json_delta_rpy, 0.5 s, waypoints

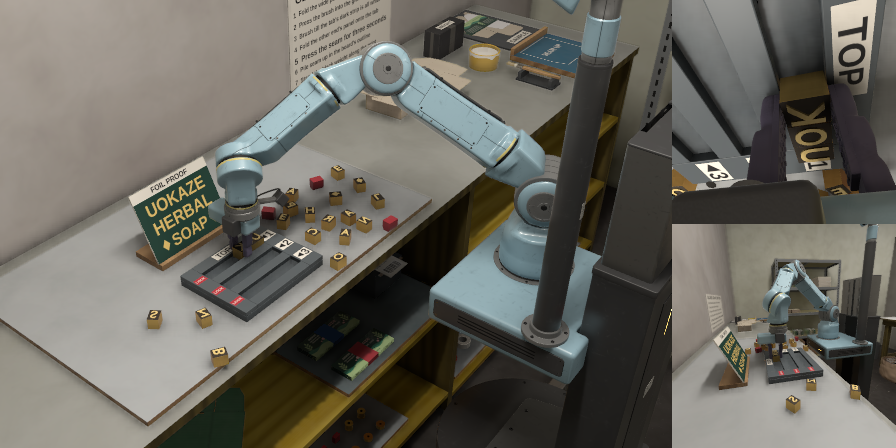R 491 417 51, 0 0 -100, 100 0 0, 26. Camera -496 1366 1064, 51 -64 -57, -78 -62 0

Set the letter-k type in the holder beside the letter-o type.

{"arm": {"position": {"x": -0.5, "y": -0.3, "z": 3.0}, "grip": 0.57}}
